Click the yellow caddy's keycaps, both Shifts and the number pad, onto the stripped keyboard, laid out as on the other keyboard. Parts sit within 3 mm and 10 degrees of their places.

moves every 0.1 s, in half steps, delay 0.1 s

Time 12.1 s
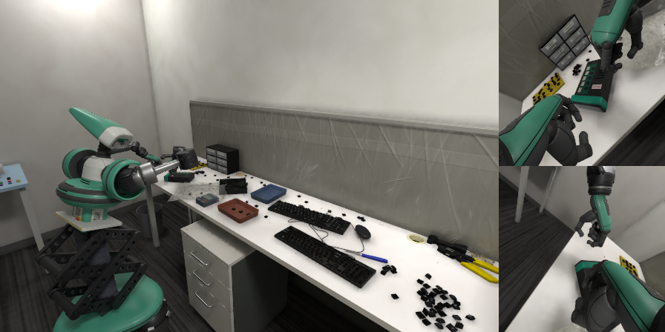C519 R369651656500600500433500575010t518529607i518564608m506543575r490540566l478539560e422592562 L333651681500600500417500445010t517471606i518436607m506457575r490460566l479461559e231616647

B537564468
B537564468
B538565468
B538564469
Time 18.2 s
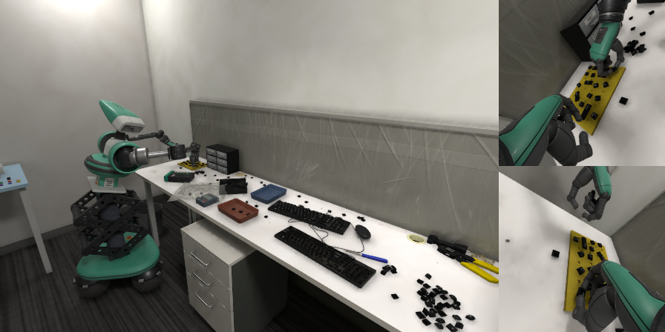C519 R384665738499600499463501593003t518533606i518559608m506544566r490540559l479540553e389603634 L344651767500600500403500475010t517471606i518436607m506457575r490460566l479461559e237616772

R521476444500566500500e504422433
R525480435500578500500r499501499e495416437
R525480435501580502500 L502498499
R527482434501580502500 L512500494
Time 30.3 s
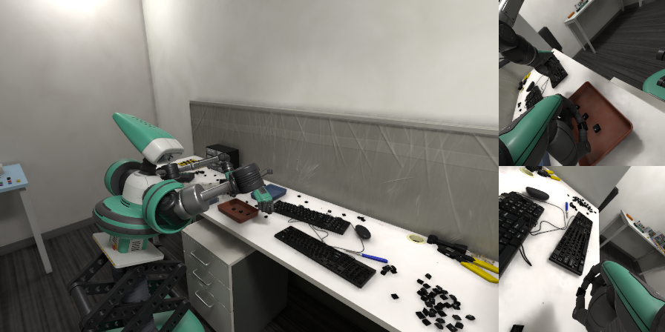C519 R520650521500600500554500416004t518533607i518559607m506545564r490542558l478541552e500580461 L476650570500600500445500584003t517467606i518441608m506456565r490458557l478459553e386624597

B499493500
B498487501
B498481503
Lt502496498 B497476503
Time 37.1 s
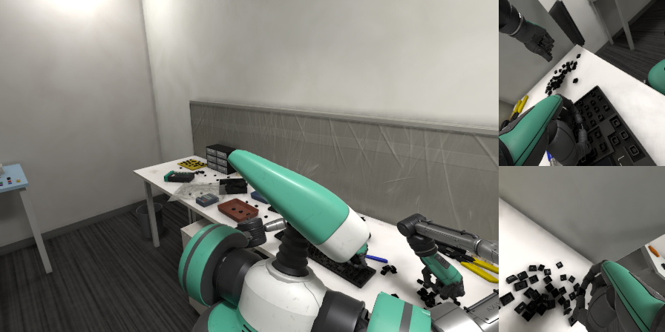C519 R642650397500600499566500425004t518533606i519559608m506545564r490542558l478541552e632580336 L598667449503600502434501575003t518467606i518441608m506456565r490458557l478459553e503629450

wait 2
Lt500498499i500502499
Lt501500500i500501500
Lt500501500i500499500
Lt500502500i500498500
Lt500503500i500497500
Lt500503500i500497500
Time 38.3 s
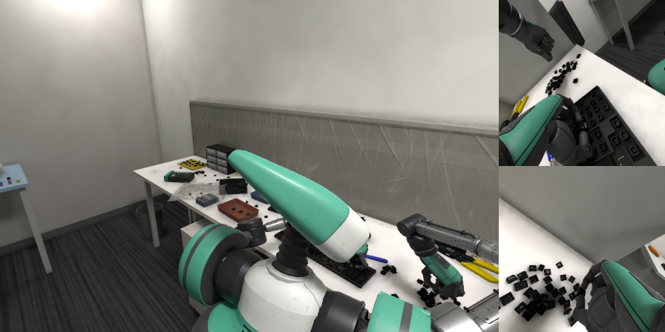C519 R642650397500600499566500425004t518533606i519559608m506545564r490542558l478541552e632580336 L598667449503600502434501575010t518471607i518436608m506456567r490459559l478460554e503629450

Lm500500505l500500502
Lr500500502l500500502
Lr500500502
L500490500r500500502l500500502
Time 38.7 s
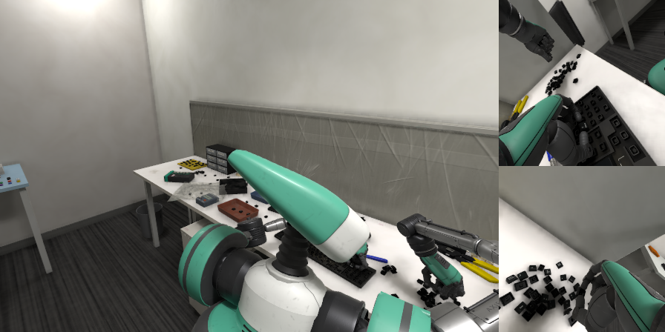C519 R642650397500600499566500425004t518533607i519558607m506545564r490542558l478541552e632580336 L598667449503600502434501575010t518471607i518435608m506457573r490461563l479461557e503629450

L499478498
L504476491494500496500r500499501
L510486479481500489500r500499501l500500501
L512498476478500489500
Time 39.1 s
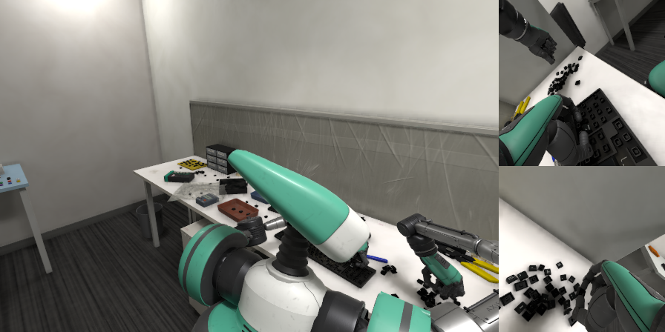C519 R642650397500600499566500425004t518533607i519558607m506545564r490542558l478541552e632580336 L598663448504600501434502575010t518471607i518435608m506457574r490461565l478461559e503628450

L509508487486500494500
L505510497
L506506504499500498500
L507506505
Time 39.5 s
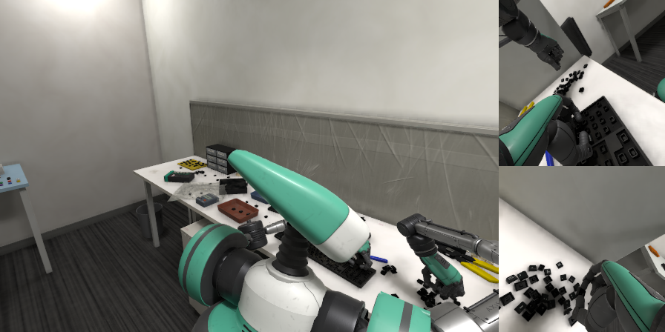C519 R642650397500600499566500425004t518533607i519558607m506545564r490542558l478541552e631580336 L601664445509599490434514574010t518470606i518435608m506457574r490460566l478461559e504631449

L508506507e507492501
L509502509
L507498510
L502492508
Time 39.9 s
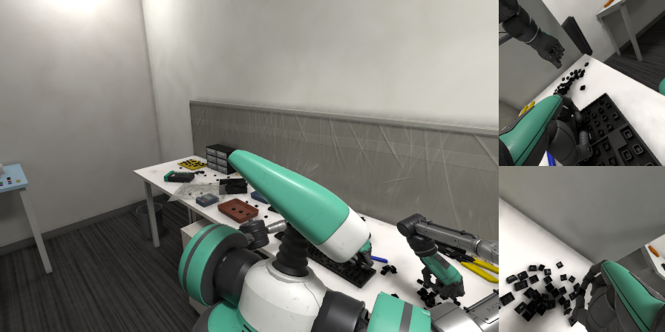C519 R642650398500600499566500425004t518533607i519558607m506545564r490542558l478541552e632580336 L602665446510599490434514574010t518471606i518435608m506457574r490460566l478461560e505630449

L496486509
L487486509
L475494513
L475500513
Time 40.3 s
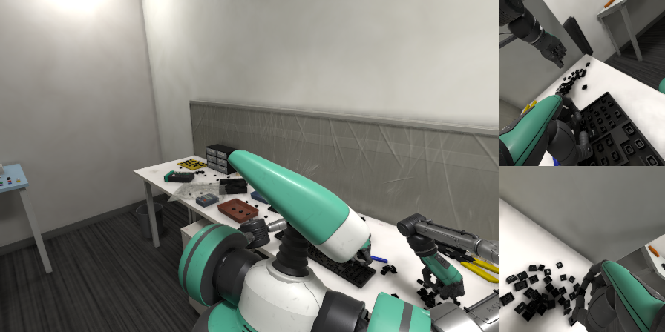C519 R642650397500600499566500425004t518533607i519558607m506545564r490542558l478541552e632580336 L602663448510599490434514574010t518471606i518435608m506457574r490460566l478461560e505629449

hold
hold
Rt500504498i500496498
L499498498
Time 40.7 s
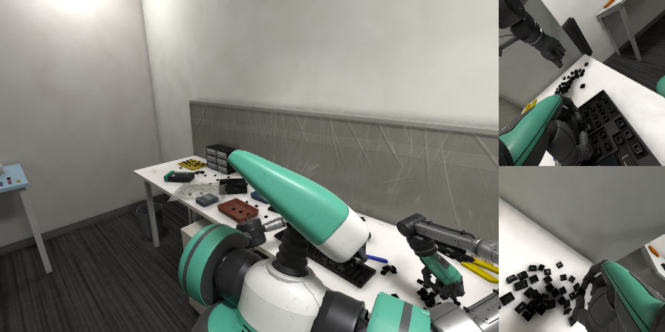C519 R642650397500600499566500425004t518533607i519558607m506545564r490542558l478541552e632580336 L598663450510599490434514574010t518471606i518435608m506457574r490460566l478461560e502630450

hold
hold
L507502487
L512504476
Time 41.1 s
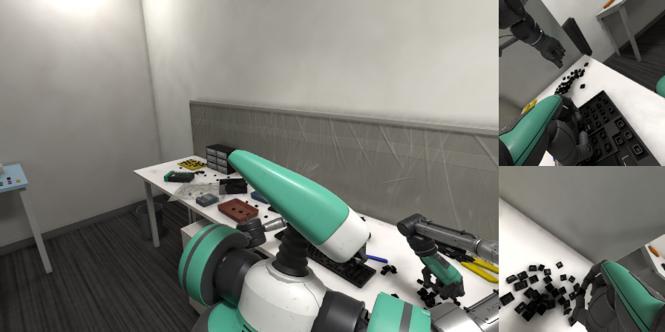C519 R642650397500600499566500425004t518533607i518558607m506545564r490542558l478541552e632580336 L598663450510599490434514574010t518471606i518435608m506457574r490460566l478461560e502630450

L511508474
L506512486498500501500
L502518495
L499524498
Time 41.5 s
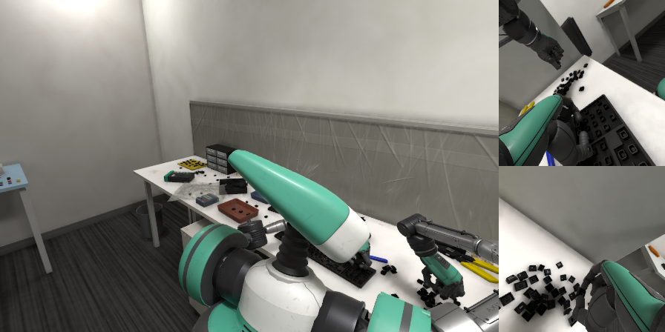C519 R642650397500600499566500425004t518533607i518558607m506545564r490542558l478541552e632580336 L600664446510599490434514574010t518471606i518435608m506457574r490460566l478461560e504631449

L500532500
L498540501
L500538500t500502503
Lt500503505
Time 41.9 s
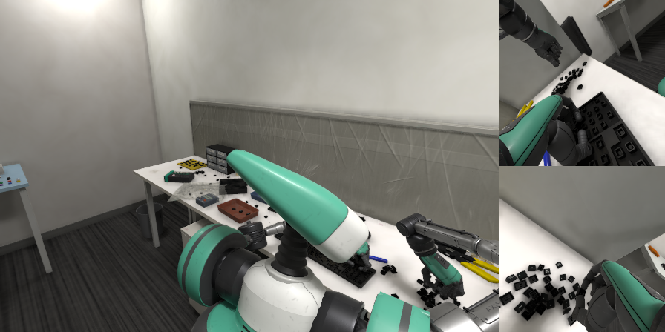C519 R642650397500600500566500425004t518533607i518558607m506545564r490542558l478541552e631579336 L600667446510599490434514574008t517468603i518435608m506457574r490460566l478461560e504632448

Lt500504506
L501534497t500505506
L501524497t500506506
L501510497t500507507
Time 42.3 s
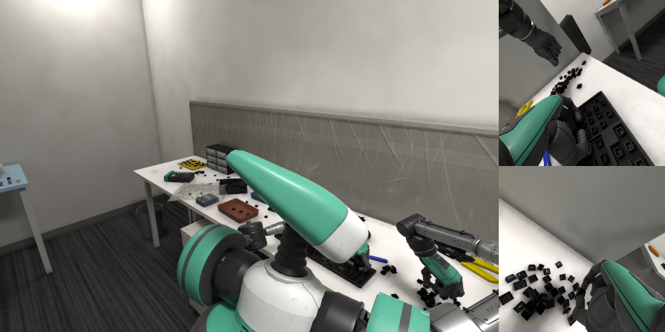C519 R642650397500600500566500425004t518533607i518558607m506545564r490542558l478541552e632580336 L600667446510599491434513574007t517468603i518435608m506457574r490460566l478461560e504632449

L502488499t501507507
L496466502t501507507e495482507
L480452513
L464454525t500501500
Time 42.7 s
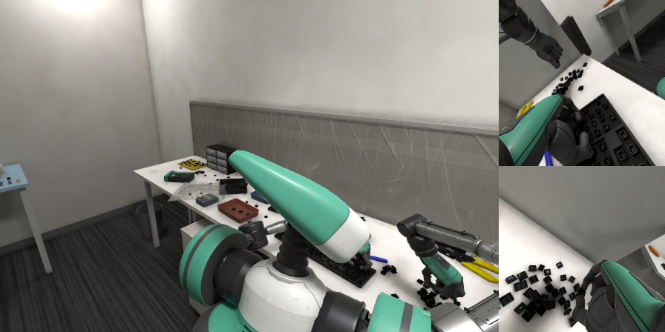C519 R642651397500600499566500425004t518533607i518558607m506545564r490542558l478541552e632580335 L601664445509599490434513574012t518473609i518435608m506457574r490460566l478461560e504631449

L465468524500500500500t500497497
L476480519t500496496
L488490508
hold
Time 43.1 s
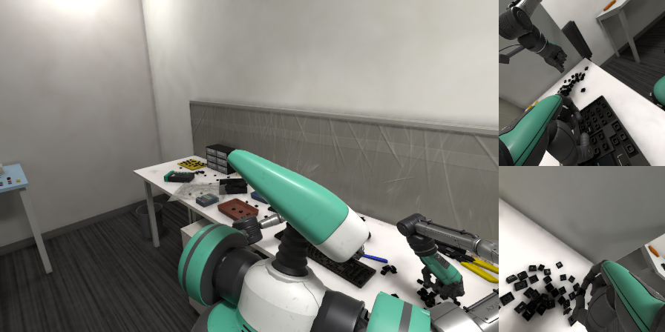C519 R642650397500600499566500425004t518533607i518558607m506545564r490542558l478541552e631579336 L594657450509599490434514574012t518473608i518435608m506457574r490460566l478461560e499628452

hold
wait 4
L499502498
hold
hold
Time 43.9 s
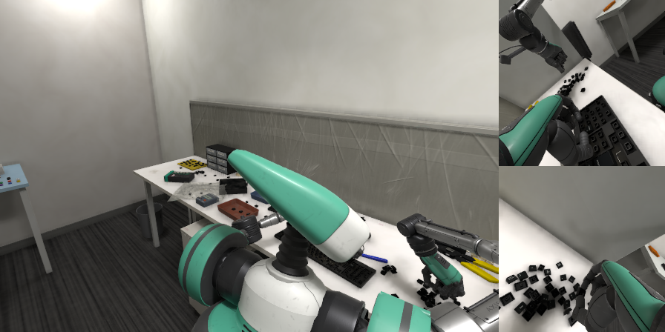C519 R642650397500600499566500425004t518533607i518558607m506545564r490542558l478541552e631579336 L594656451509599490434514574011t518471606i518435608m506457574r490460566l478461560e498628452

hold
B498503500
B493513500
B486525501
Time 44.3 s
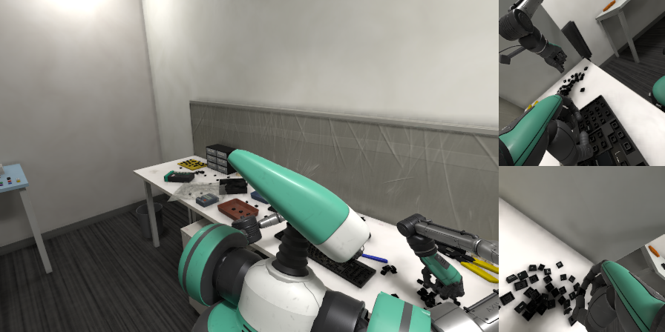C519 R642650397500600499566500425004t518533607i518558607m506545564r490542558l478541552e631579336 L593657450509599490434514574011t518471606i518435608m506457574r490460566l478461560e498628452

L492496502 B482533501
B482533501
B487525500
hold
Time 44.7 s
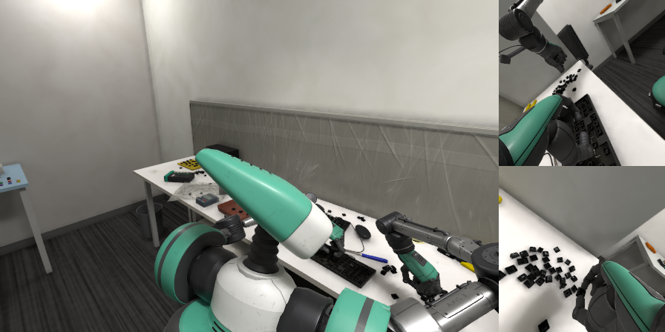C519 R627650400500600499566499425004t518533607i518558607m506545564r490542558l478541552e617579338 L579656453510599490434514574011t518471606i518435608m506457574r490460566l478461560e484628454

hold
hold
hold
hold
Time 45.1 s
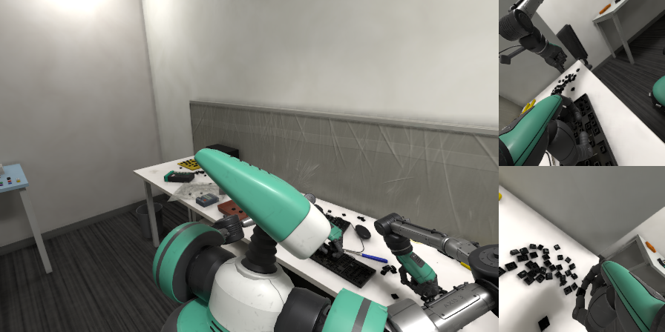C519 R626651400500600499566500425004t518533607i518558607m506545564r490542558l478541552e615580338 L577657453509599490434514574011t518471606i518435608m506457574r490460566l478461560e481628454

hold
hold
hold
hold
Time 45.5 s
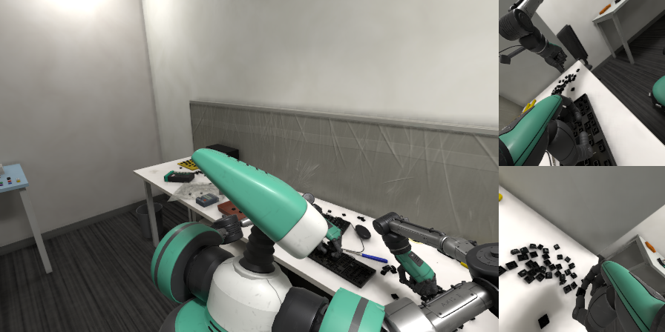C519 R625650400500600499566500425004t518533607i518558607m506545564r490542558l478541552e615579338 L576657453509599490434514574011t518471606i518435608m506457574r490460566l478461560e481628454

hold
R487500509 L486496507501496502500
R472502524 L470494515502490504500
R446506548 L441490530505480504500
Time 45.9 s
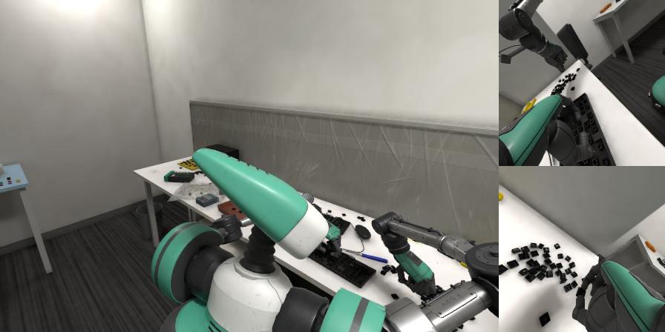C519 R624650401500600500566500425004t518533607i518558607m506545564r490542558l478541552e614579339 L576656453509599490433513573010t518471606i518435608m506457574r490460566l478461560e480628455

R424510566502502499500 L416488543506472508500
R408522579e461506594 L398484555507466510500
R403530583e450512600 L391484558505464511500e388482510
R408540579503502501500e450520591 L385486561505462511500
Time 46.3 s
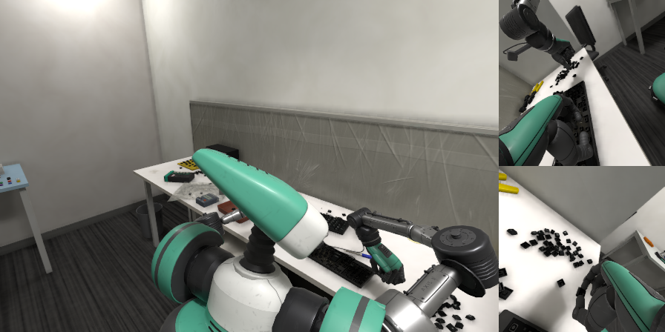C519 R610653413501600500566500424004t518533607i518558607m506545564r490542558l478541552e609580354 L559654462505600496420507560010t518471606i518435608m506457574r490460566l478461560e463628458

R420544568505502502500 L382486560505462509500
R445540546507500501500 L382490560503462505500
R469528527506500499500 L385492561501462502500
R488514511506500499500 L394494556498464501500
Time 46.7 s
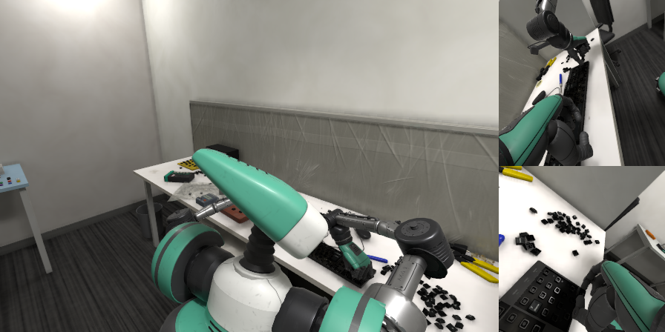C519 R593663428501600503565502424004t518533607i518558607m506545564r490542558l478541552e600586370 L532651477500600500405500532010t518471606i518435608m506457574r490460566l478461560e439623456

L407496550498468501500
Ri501497499 L431496537498478501500
L455498523500486500500
L480500510
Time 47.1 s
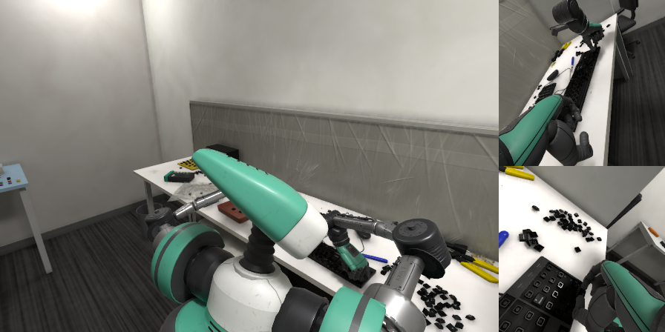C519 R592664429501600505565503424004t518533607i519559608m506545564r490542558l478541552e599586371 L514650486501600500401501512010t518471606i518435608m506457574r490460566l478461560e422619450

L495500503501498502500
hold
hold
R502506499495502498500
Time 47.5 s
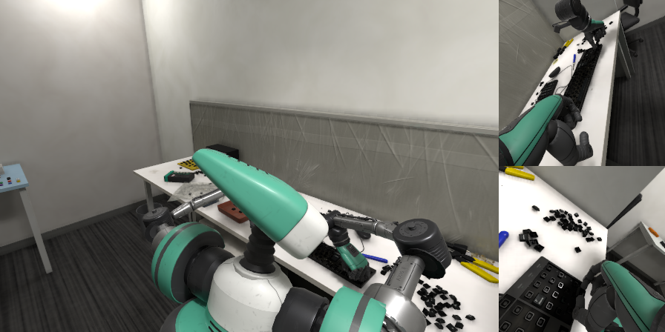C519 R592664429501600505565503424004t518533607i519559608m506545564r490542558l478541552e599586371 L512650487500600500400500510010t518471606i518435608m506457574r490460566l478461560e420618449

R503514501491504496500
R501516502
R501512502496500497500
R500506500499500498500
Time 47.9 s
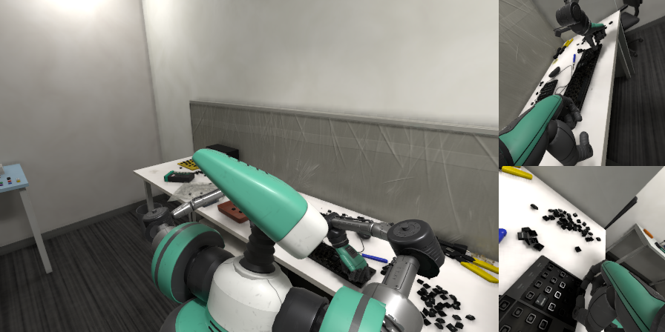C519 R592666429503600501564499423004t518533607i519559608m506545564r490542558l478541552e598588374 L512650487500600500400500510010t518471606i518435608m506457574r490460566l478461560e420618449

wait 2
R500500500
hold
R500496500
R498494501
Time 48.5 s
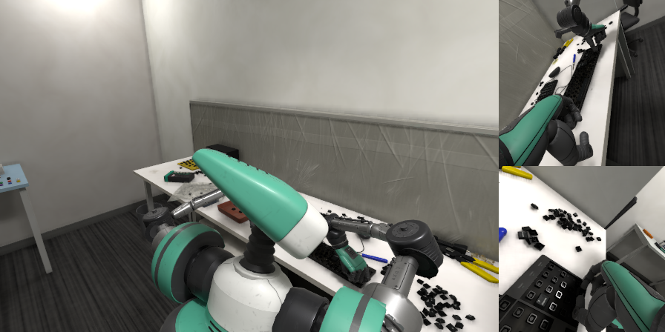C519 R593667429504600500564498423004t518533607i519559608m506545564r490542558l478541552e597589374 L513650487500600500401500510010t518471606i518435608m506457574r490460566l478461560e420618449

R497498499
R497504499
hold
hold
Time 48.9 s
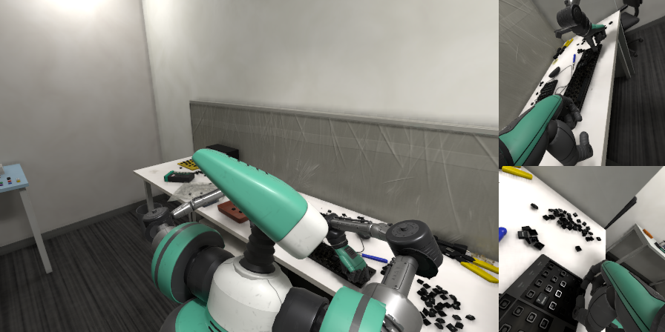C519 R592667429503600500564498423004t518533607i519559608m506545564r490542558l478541552e597589374 L512650487500600500401500510010t518471606i518435608m506457574r490460566l478461560e420618449

hold
Rt500502499i500498499
Rt501500500i500499500
Rt500499500i500501500
Rt500498500i500502500
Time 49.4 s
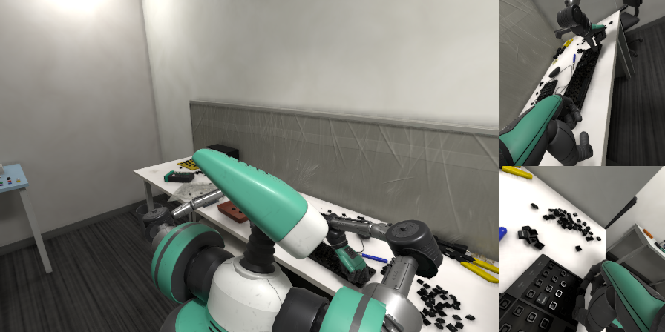C519 R592667429503600500564498423004t518533607i519559608m506545564r490542558l478541552e597589374 L512650487500600500401500510010t518471606i518435608m506457574r490460566l478461560e420618449

Rt500497501i500502500
Rt500496501i500503500
Rt500498500i500504500m500500502r500500501l500500501
Ri499503500m500499505r500500503l500500503
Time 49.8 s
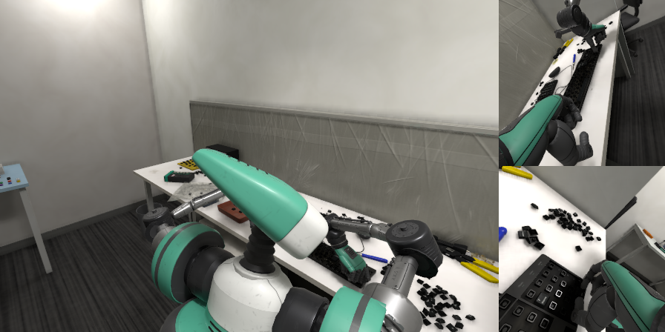C519 R592667429503600500564498423010t518529608i519562608m506545564r490542558l478541552e597589374 L512650487500600500401500510010t518471606i518435608m506457574r490460566l478461560e420618449

Rt499501499m500499507r500499504
Rm500499507r500500504l501498505
Rr500500503
Rm500500503r500500502
